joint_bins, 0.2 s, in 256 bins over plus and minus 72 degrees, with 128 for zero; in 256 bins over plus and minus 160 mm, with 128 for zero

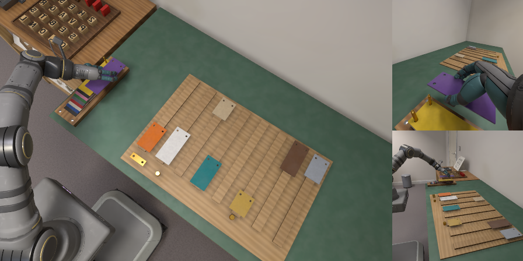R joints -32 44 17 75 108 -80 -14, 565 236 960, 66 0 -75, 13 -99 11, 49, tips 13 9 104, 18 67 106, 3 74 105. Torso joints 511. Base. Camera 331 -273 1702, 30 17 -94, 58 -81 4

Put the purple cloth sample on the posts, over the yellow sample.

124 136 129 115 129 123 124 110 128 128 128 128 128 128 128 128 128 128 128 128 128
